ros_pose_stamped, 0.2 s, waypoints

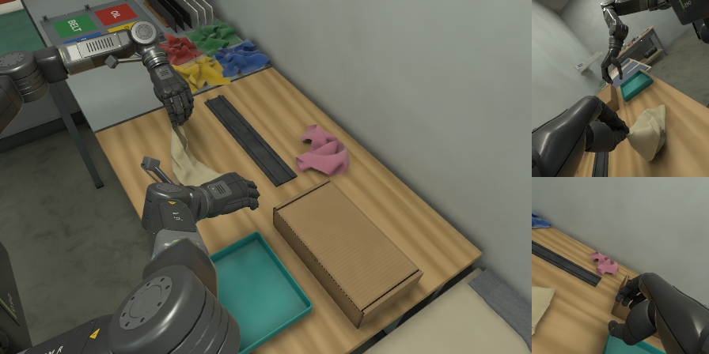R 511 -19 152, 25 23 -94, 97 2 26, 34, tips 14 23 124, 21 71 125, 4 71 125, -13 72 122, -28 74 110. L 522 293 141, -1 -37 -93, 2 93 -37, 0, tips 13 -48 123, 22 -51 126, 5 -53 127, -13 -47 122, -27 -49 109. Base. Camera 286 -503 841, 35 55 -76, 84 -54 0
right_pose: {position: {x: 0.5112, y: -0.0187, z: 0.1515}, orientation: {x: 0.679, y: 0.713, z: 0.173, w: 0.010}}
right_gripper: {position: 0.0337}
right_thumb: {thumb_x: 0.0145, thumb_y: 0.0227, thumb_z: 0.1240}
right_index: {index_x: 0.0208, index_y: 0.0714, index_z: 0.1251}
right_middle: {middle_x: 0.0038, middle_y: 0.0714, middle_z: 0.1252}
right_ring: {ring_x: -0.0127, ring_y: 0.0720, ring_z: 0.1218}
right_little: {little_x: -0.0280, little_y: 0.0736, little_z: 0.1096}
left_pose: {position: {x: 0.5217, y: 0.2925, z: 0.1415}, orientation: {x: -0.010, y: -0.982, z: 0.188, w: 0.002}}
left_gripper: {position: 0.0000}
left_thumb: {thumb_x: 0.0126, thumb_y: -0.0478, thumb_z: 0.1228}
left_index: {index_x: 0.0217, index_y: -0.0513, index_z: 0.1260}
left_middle: {middle_x: 0.0051, middle_y: -0.0529, middle_z: 0.1272}
left_ring: {ring_x: -0.0126, ring_y: -0.0470, ring_z: 0.1218}
left_little: {little_x: -0.0272, little_y: -0.0486, little_z: 0.1092}
base: {forward: 0.0000, left: 0.0000, turn_left: 0.000}

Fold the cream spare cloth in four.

right_pose: {position: {x: 0.5101, y: -0.0081, z: 0.1451}, orientation: {x: 0.678, y: 0.723, z: 0.132, w: 0.026}}
right_thumb: {thumb_x: 0.0146, thumb_y: 0.0232, thumb_z: 0.1241}
right_index: {index_x: 0.0208, index_y: 0.0706, index_z: 0.1251}
right_middle: {middle_x: 0.0039, middle_y: 0.0707, middle_z: 0.1252}
right_ring: {ring_x: -0.0127, ring_y: 0.0712, ring_z: 0.1217}
right_little: {little_x: -0.0280, little_y: 0.0730, little_z: 0.1096}
left_pose: {position: {x: 0.5225, y: 0.3189, z: 0.1210}, orientation: {x: -0.008, y: -0.981, z: 0.195, w: -0.001}}
left_thumb: {thumb_x: 0.0188, thumb_y: -0.0743, thumb_z: 0.1079}
left_index: {index_x: 0.0188, index_y: -0.0307, index_z: 0.1164}
left_middle: {middle_x: 0.0047, middle_y: -0.0405, middle_z: 0.1206}
left_little: {little_x: -0.0273, little_y: -0.0486, little_z: 0.1092}
